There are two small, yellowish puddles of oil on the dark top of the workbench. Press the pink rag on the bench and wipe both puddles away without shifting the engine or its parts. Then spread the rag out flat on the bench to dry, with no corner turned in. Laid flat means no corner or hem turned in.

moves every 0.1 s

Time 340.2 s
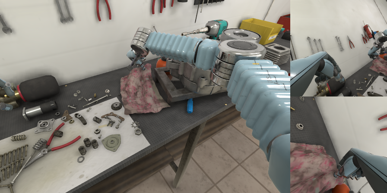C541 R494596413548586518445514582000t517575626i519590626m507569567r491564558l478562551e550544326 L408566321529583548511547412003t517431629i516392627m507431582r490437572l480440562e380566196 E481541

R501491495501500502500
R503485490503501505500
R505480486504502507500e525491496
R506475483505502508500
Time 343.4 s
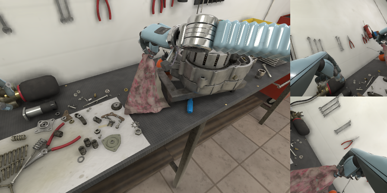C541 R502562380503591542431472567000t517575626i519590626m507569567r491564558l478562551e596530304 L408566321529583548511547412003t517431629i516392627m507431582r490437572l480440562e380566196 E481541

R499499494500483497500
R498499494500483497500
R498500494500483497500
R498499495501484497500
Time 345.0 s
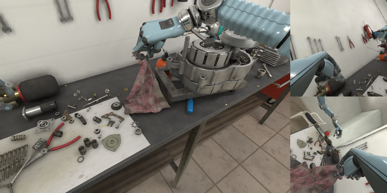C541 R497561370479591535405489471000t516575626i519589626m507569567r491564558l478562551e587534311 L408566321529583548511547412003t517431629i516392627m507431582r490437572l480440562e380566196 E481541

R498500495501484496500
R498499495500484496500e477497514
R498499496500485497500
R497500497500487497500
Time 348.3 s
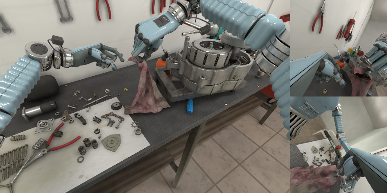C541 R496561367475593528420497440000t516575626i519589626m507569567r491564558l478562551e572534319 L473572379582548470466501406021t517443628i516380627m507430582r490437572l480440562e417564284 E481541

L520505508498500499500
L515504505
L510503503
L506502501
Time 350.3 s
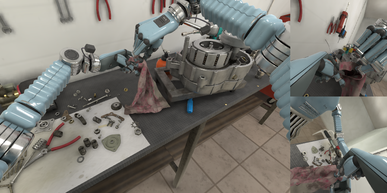C541 R496561367475593528420496440000t516575626i519589626m507569567r491564558l478562551e572534320 L493578378580550466459503409021t517443628i516380627m507430582r490437572l480440562e427566287 E481541

L502500497500502500500
L501500498
hold
hold
hold
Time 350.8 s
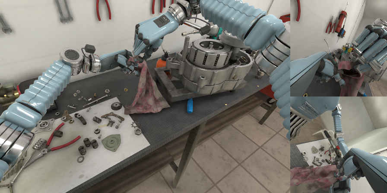C541 R496562367475593528420496440000t516575626i519589626m507569567r491564558l478562551e572534320 L494578377579550464457503410021t517443628i516380627m507430582r490437572l480440562e427566287 E481541

Lt500495499i500505500
hold
Lt500495499i500505500
Lt499495499i500505500
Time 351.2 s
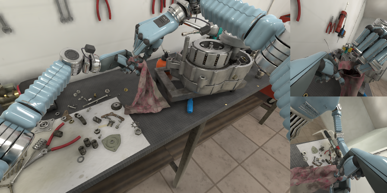C541 R496562367475593528420496440000t516575626i519589626m507569567r491564558l478562551e572534320 L494578377579550464457503410013t517437627i516385627m507430582r490437572l480440562e427566287 E481541

Lt499495499i500505500
Lt499495499i500505500
Lt499495501i500505500
Lt499495500i500505500
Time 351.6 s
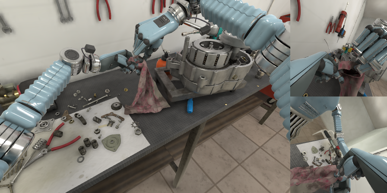C541 R496562367475593528420496440000t516575626i519589626m507569567r491564558l478562551e572534320 L494578377579550464457503410004t517431627i516391627m507430582r490437572l480440562e427566287 E481541

Lt499495500i500505500
Lt499496499i500505500
Li500505500
Li500505500
hold
Li501505500
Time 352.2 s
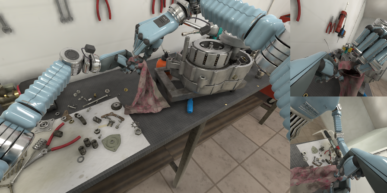C541 R496562367475593528420496440000t516575626i519589626m507569567r491564558l478562551e572534320 L494578377579550464457503410000t518425627i517397627m507432582r490437572l480440562e427566287 E481541

Lt498501501
Lt498506501i501505500
Li500505500
Li500505500
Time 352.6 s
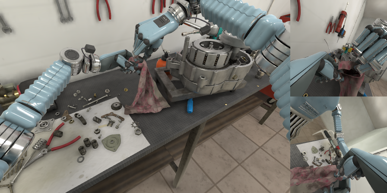C541 R496562367475593528420496440000t516575626i519589626m507569567r491564558l478562551e572534320 L494578377579550464457503410000t518429628i518402628m507432582r490437572l480440562e427566287 E481541

Li500505500
Li500505500
Li501505500
Li501505500
Li500502500
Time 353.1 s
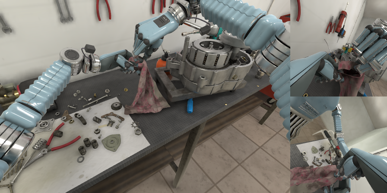C541 R496562367475593528420496440000t516575626i519589626m507569567r491564558l478562551e572534320 L494578377579550464457503410000t517430628i519407628m507432582r490437572l480440562e427566287 E481541

L500499500t499490497i500505498m500500498r500500498l500500499
L499499500t500483495i502512495m500501496r500501496l501500497
L499499500t501478492i504518492m500501496l501500496
L498499500t500481493i503519492m500501496r500500496
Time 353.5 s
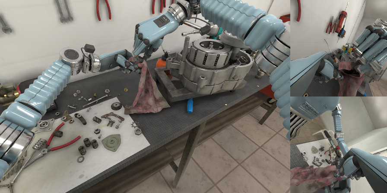C541 R496562367475593528420496440000t516575626i519589626m507569567r491564558l478562551e572534320 L494578378579550464457503410000t518423626i518409626m507430580r491438569l480440559e427566287 E481541

Lm500501496r500500496l501500497
L499500500m500501496r500500496l501500497
L499500501m500501496r500500496l501500497
L499499501t501483493i502518492m501501496r500500496l500500497
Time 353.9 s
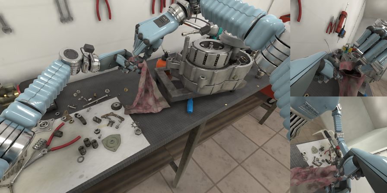C541 R496562367475593528420496440000t516575626i519589626m507569567r491564558l478562551e572534320 L493578378579550464457503410000t516422626i520410627m506428578r491438565l480439555e427566288 E481541

L498499500m501501496r500500496l500500497
Lm501501496r499500496l500500497
L499499500m501501496l500499497
L499499500i503518492r499499498
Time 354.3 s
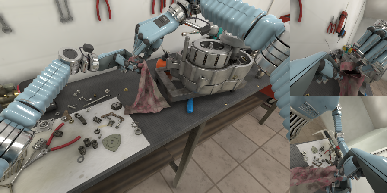C541 R496562367475593528420496440000t516575626i519589626m507569567r491564558l478562551e572534320 L493577378579550464457503410000t515422626i519410627m507427576r491439560l479439552e427565288 E481541

L499499500m500501496r500498498l500499498
L498500500m500501496l500499499
L498499500m500501496
L499499500m500501496r499498499
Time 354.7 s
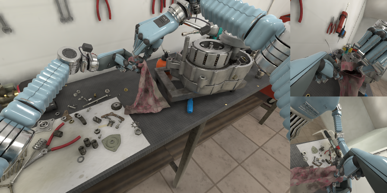C541 R496562367475593528420496440000t516575626i519589626m507569567r491564558l478562551e572534320 L492577378579550464457503410000t516422626i519410627m507427573r491437559l478438551e427565288 E481541

L499499501
Lm500501497r499498499l501500500
L499500500
hold
Lm500502498
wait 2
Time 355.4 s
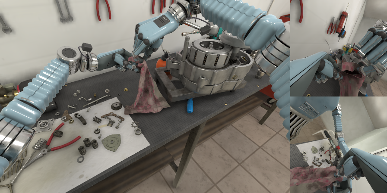C541 R496562367475593528420496440000t516575626i519589626m507569567r491564558l478562551e572534320 L492577379579550464457503410000t516422626i519410627m507427570r490435558l478437551e428565288 E481541

hold
Lm500502498
hold
hold
hold
hold
hold
hold
hold
hold
Lm501502498
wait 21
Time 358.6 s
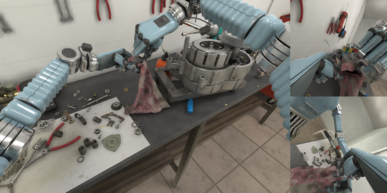C541 R496562367475593528420496440000t516575626i519589626m507569567r491564558l478562551e572534320 L492577379579550464457503410000t516422626i519410627m507427569r490435558l478437551e428565288 E481541

hold
hold
hold
hold
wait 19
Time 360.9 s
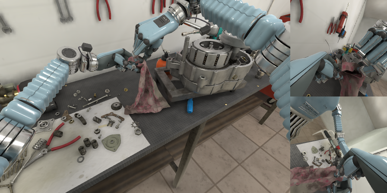C541 R496562367475593528420496440000t516575626i519589626m507569567r491564558l478562551e572534320 L492577379579550464457503410000t516422626i519410627m507428569r490435558l478437551e428565288 E481541

R500499500500502500500 L498499499500499500500
R500499500500503500500 L495499500500498500500
R500500499500505500500 L491500500500497500500
R500500499499508501500 L488499500500496500500
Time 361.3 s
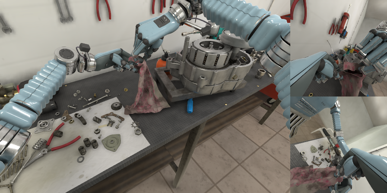C541 R496562367477593529416496445000t516575626i519589626m507569567r491564558l478562551e574534319 L489577379580550467461503408000t516422626i519410627m507428569r490435558l478437551e426566287 E481541

R501499499498510501500 L487499499500495500500
R501499499497511501500 L487498498501495500500
R501499500497513501500 L487496497501494501500
R502499500496514502500 L488495495501493501500
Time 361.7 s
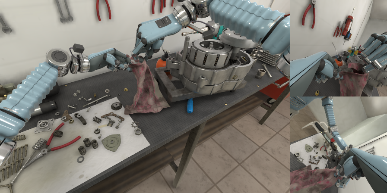C541 R496561367481594529408493462000t516575626i519589626m507569567r491564558l478562551e581534315 L483576379582551475469504405000t516422626i519410627m507428569r490435558l478437551e419568283 E481541

R503499500495515503500e518493488 L490493493501493501500
R503499501494516503500 L491493492501493502500
R502498501494516502500 L492492492502493502500
R502500501494516502500 L492494492502493502500
